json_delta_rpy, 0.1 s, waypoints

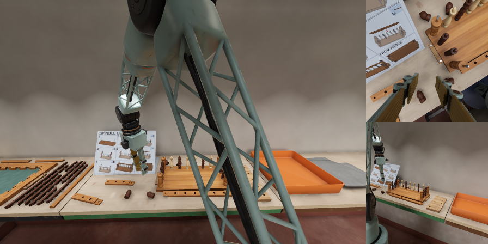R 690 199 987, 3 -6 -100, -85 -52 1, 50. Base. Head -21 20. Camera 67 177 1482, 88 -34 -34, -36 -93 0

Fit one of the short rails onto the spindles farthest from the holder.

{"arm": {"position": {"x": 25.9, "y": 45.6, "z": -26.3}, "rotation": {"roll": 1.8, "pitch": 0.0, "yaw": -17.9}}, "base": {"forward": 0.0, "left": -0.5, "turn_left": 0.0}, "head": {"pan": 0.4, "tilt": 0.0}}
